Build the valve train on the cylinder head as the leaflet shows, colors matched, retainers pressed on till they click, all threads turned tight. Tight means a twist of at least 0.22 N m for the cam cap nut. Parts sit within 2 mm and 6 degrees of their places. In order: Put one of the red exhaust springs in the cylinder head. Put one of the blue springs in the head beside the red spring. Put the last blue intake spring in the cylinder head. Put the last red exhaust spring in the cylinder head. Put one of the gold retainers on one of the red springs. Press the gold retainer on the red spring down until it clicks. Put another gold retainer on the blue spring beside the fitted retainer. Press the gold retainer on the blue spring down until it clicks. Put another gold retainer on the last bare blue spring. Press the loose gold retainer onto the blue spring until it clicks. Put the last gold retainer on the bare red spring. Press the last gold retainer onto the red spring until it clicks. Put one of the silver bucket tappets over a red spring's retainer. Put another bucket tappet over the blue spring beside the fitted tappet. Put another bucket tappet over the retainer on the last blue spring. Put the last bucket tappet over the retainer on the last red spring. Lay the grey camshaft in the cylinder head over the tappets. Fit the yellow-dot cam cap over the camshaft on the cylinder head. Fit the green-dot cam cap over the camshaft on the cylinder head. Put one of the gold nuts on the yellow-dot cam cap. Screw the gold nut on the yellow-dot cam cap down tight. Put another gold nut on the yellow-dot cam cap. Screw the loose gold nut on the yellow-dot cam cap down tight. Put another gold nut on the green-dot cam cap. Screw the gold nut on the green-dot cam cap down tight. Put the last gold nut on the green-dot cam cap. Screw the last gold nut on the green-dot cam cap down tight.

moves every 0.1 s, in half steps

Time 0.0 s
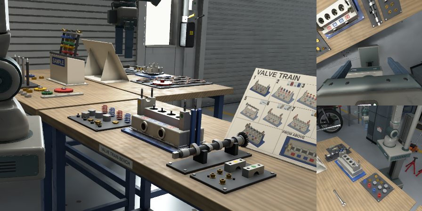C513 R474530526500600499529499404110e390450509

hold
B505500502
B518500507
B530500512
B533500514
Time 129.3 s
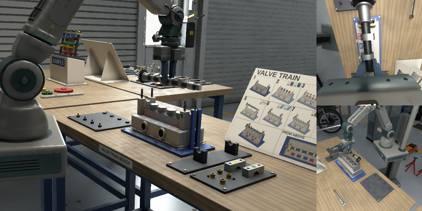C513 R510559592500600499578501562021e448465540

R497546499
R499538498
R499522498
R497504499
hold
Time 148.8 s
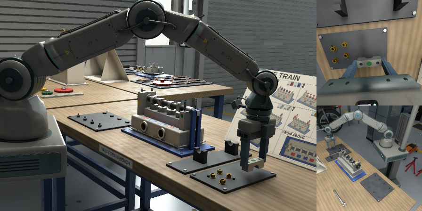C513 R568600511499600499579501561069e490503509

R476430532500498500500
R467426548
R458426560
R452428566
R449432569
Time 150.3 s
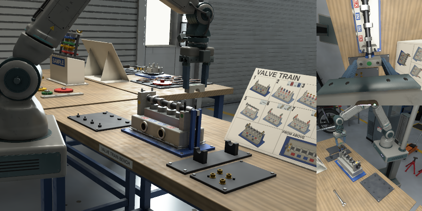C513 R529558565500600499579501561069e456467529

R481530526
R490528511
R499516503
R500504500
hold
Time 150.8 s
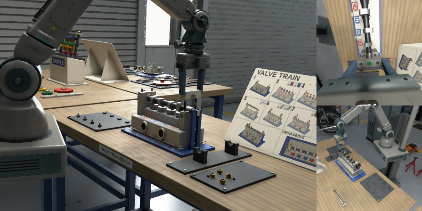C513 R528563568499600499579501561069e457467531

hold
R500502500
R500504500
R500510500
R500514500
R500510500
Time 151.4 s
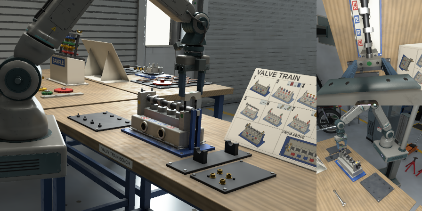C513 R528565568499600499579501561069e457468531

hold
hold
R500510500
R500520500
R500530500
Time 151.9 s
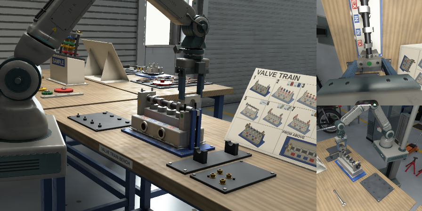C513 R528568568499600499579501561069e458469531

R500532500e509508511
R500526500
R500518500
R500510500
hold
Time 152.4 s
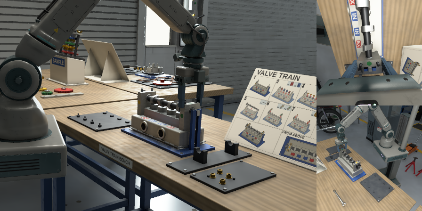C513 R528574568499600499579501561069e460470533

hold
R500500500500500500511
hold
hold
hold
R500496500
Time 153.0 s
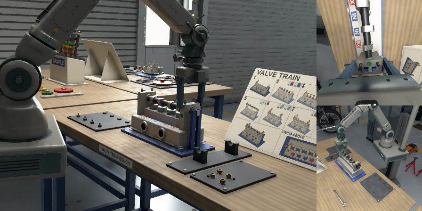C513 R528574568499600499579501562080e460470533

R500480500
R500464500
R501454497
R501454494500504500500
R504458483500514500500
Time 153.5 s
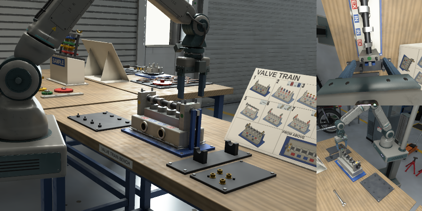C513 R528565567500600499580501560080e457468531

R508468469500526500460
R515482450500542500460
R522498434500556500460
R526516419500566500475
R527530413500572500500
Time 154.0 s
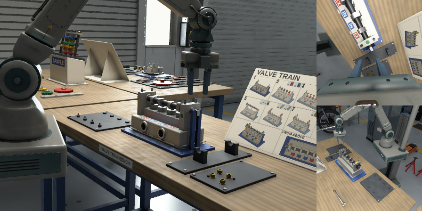C513 R532562552500600499598500521038e456466528

R528540411500572500500
R527546413500570500500
R526552419500568500500
R526558422500568500500
R524562423500564500500
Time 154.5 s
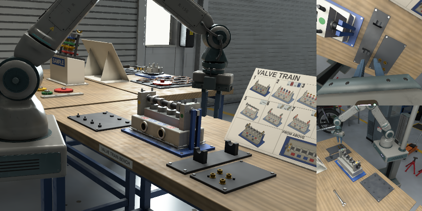C513 R539575529499600500590501456025e464471524

R525564424500560500500
R522568431499556498500
R519568440499550498500
R512562456500536500500
R509556470500524500500
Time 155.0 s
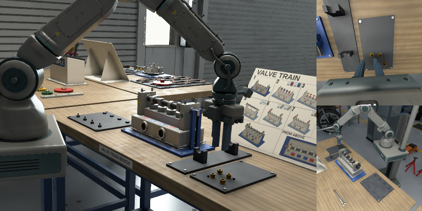C513 R545593512499600500559500419025e475481521

R505544485500514500500
R501530494
R500514500
hold
hold
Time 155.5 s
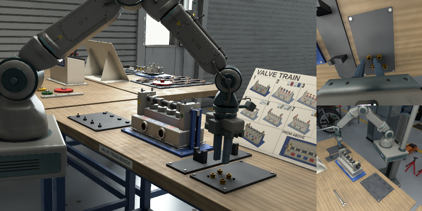C513 R545600510499600500553500416025e478485520

hold
R502504499500520500505
R502508499500542500500e504508524
R500508500500556500500e502508529
R499508503500566500500e503508527
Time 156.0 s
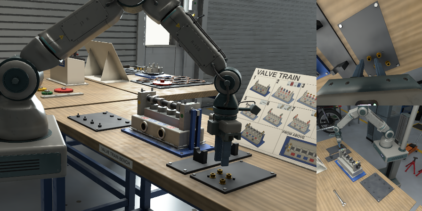C513 R545602510500600500523500403030e479486524

R498508501498570501500
R500510500498570501500
R500508500500562500500
R500510500500548500500
R500516500500526500500
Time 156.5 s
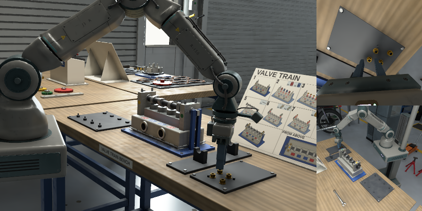C513 R545604510499600499470499404030e480489530

R500520500
R499516498
R500512500500500500500
hold
R500504500500500500470
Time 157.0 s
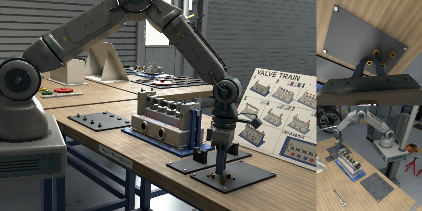C513 R545608510499600499467499406030e481491530

R498500501
hold
hold
R501500502
hold
R499500503
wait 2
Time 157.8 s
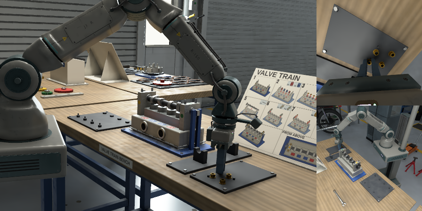C513 R545608510499600499467499406012e481491530

R499480503
R498460504500498500500
R495444510500490500500
R488440518500480500500
R478434536500460500500
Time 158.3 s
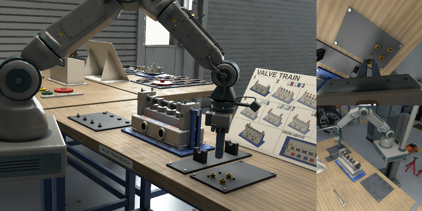C513 R543596513499600499478499402012e476484531

R469432551500442500500
R460434564500428500500
R456438571500418500500
R453442578500414500500
R452446581498412501500
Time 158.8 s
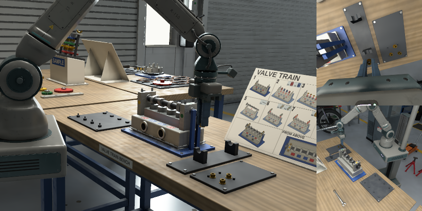C513 R532578532500600499550499413012e460470531

R452452581499412503500
R452456581501412502500
R453458578500410500500
R453460578500410500500
R452464581501410502500
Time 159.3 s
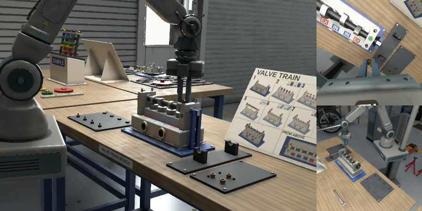C513 R521567552500600499596500472012e448462531

R452466581501412502500
R452468581500412500500
R450470582500410500500
R452474581500410500500
R454478580500410500500e484496515
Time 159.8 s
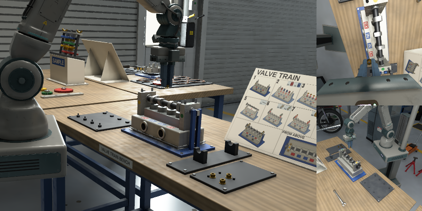C513 R506558577500600499579500561012e441460532

R452480581501412502500
R452482581501412502500
R454488580500410500500
R452496581500410500500
R453506578501414502500
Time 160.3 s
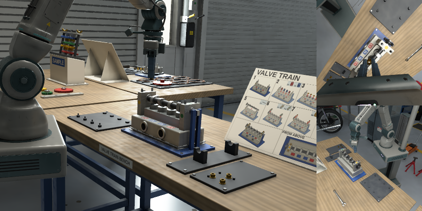C513 R495555597500600499514501599012e441460537

R457516573501418502500
R465528560501432502500
R475536542500452500500
R486536523502474499500
R494530509502490499500
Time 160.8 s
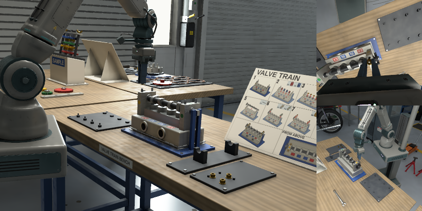C513 R486564611500600499460501592012e446465544

R498518501500496500500
hold
hold
R502498499
hold
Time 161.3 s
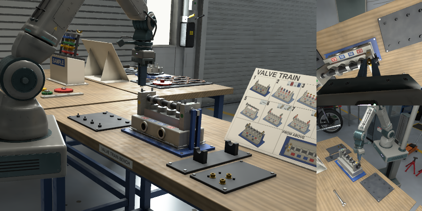C513 R486565612500600499459501591012e447465544

R502502499
R501506502
R501512502500502500500
R500514500
R500510500
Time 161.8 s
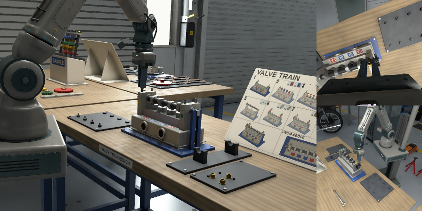C513 R486567612500600499460501591012e447466545

hold
hold
hold
R500506500
R500510500502508499500
R500508500500548500500
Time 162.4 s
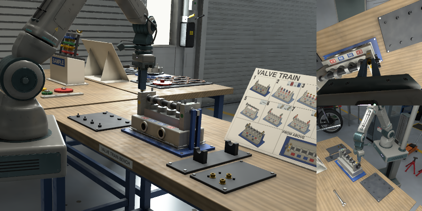C513 R486569611500600499462501592012e448466546

R501502502502592499500
R501502502500614500500
R501502502499618498500
R502502499499616498500
R502502499499616498500e473496520
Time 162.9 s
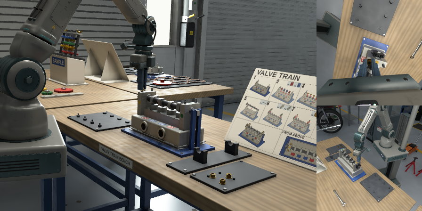C513 R486569612500600499557501582012e443465550

R502502499500618500500
R501502497500618500500
R501502497499618498500
R501502497499616498500
R499500498500616500500
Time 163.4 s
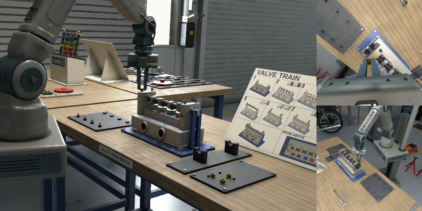C513 R487569612501600499600499496012e437465554

R498500497498618501500
R498500497498618501500
R498500497500616500500e475502521
R496500498500616500500
R497500499498618501500
